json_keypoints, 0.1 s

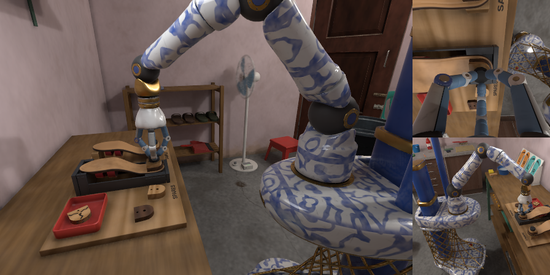R 549 -53 97, 1 0 -100, -96 27 -1, 19, tips 0 -16 143, 16 8 145, -16 10 145. Base. Camera 365 540 375, 3 -94 -35, -100 -3 -1
{"arm": {"points": [547.8, -53.2, 217.1, 567.9, -58.8, 97.3, 530.0, -48.0, 96.9], "thumb": [0.0, -16.4, 143.3], "index": [16.3, 7.8, 144.8], "middle": [-15.7, 9.8, 144.7]}, "base": [0.0, 0.0, 0.000]}

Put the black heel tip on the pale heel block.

{"arm": {"points": [549.1, -52.3, 215.9, 571.9, -53.4, 95.9, 526.5, -51.2, 95.8], "thumb": [0.0, -28.4, 146.3], "index": [23.4, 12.8, 145.9], "middle": [-22.7, 12.8, 145.8]}}
